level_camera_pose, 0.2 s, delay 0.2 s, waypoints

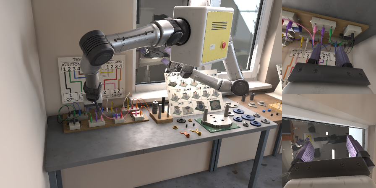R 165 266 1446, -75 -48 46, 10 -76 -64, 94. L -258 510 1133, -18 85 49, -94 0 -34, 44. Base. Camera 1411, 1 35 94, 100 -3 0
R541567612425452546510424436094 L436628533482585549406500466044 B500500500

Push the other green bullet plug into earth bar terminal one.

R541567612424453545510424436094 L448613521486591539406500466045 B500500501
